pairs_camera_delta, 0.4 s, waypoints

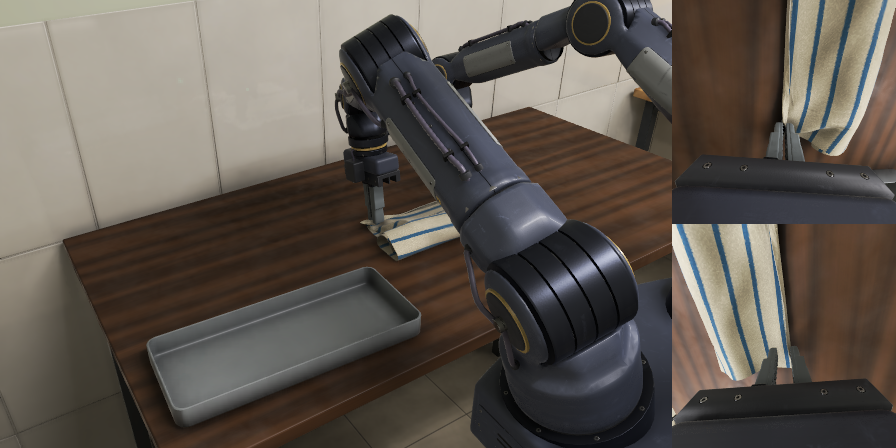R 239 -72 1241, 12 92 36, -51 -26 82, 18. L 73 -16 1156, 12 92 37, 51 27 -82, 3. Base. Camera 603, -3 -86 -51

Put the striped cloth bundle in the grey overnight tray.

R: position x=+0 y=-3 z=-2 rotation rx=+0.0 ry=+0.0 rz=-0.1 grip=+42 | L: position x=+0 y=-3 z=-2 rotation rx=-0.1 ry=+0.0 rz=+0.0 grip=+61 | base forward=+0 left=+0 turn_left=+0.0
